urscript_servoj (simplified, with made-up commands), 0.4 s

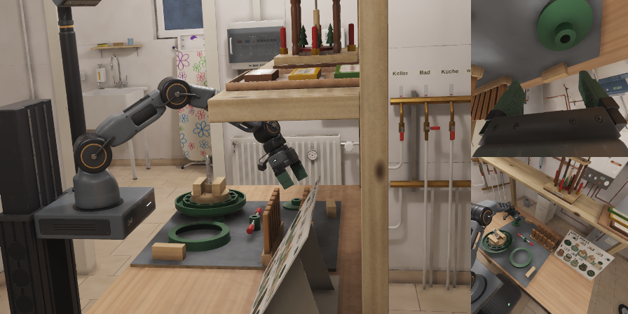R joints -28 52 71 -35 40 -108, 656 234 116, 48 -17 -86, 35 94 1, 94. Torso joints 585. Base. Camera 875 -1728 657, -20 95 -22, 98 19 -6
servoj([-0.4835, 0.9156, 1.2358, -0.6164, 0.7027, -1.8819])
rq_move(0)
set_torso([0.585])
set_base([0.000, 0.000, 0.0000])

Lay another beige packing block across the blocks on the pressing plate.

servoj([-0.3507, 1.1152, 0.9500, -0.4393, 0.5446, -2.4273])
set_base([0.000, 0.000, 0.0003])
